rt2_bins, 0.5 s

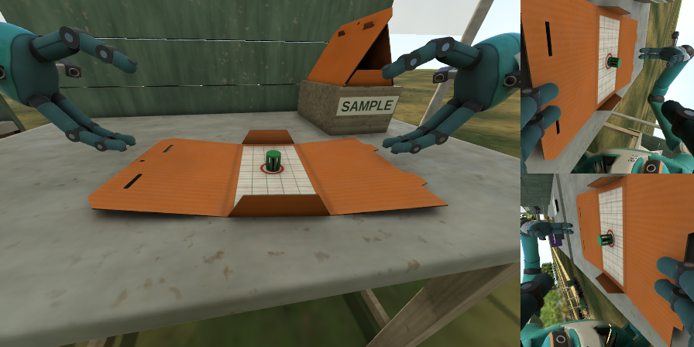R 451 -199 912, -1 91 -42, 1 -42 -91, 95, tips 0 -59 146, 12 53 147, -12 52 148. L 444 195 919, 1 -90 -43, 0 -43 90, 94, tips 0 59 145, 12 -52 148, -12 -52 148. Base. Head 0 32. Camera 190 0 968, 85 0 -52, 0 -100 0

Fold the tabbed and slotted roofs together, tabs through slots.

0 128 123 125 136 128 128 52 128 128 128 128 132 128 128 133 127 128 133 123 119 128 128 53 128 128 128 128 124 127 128 123 127 128 128 128 128 128
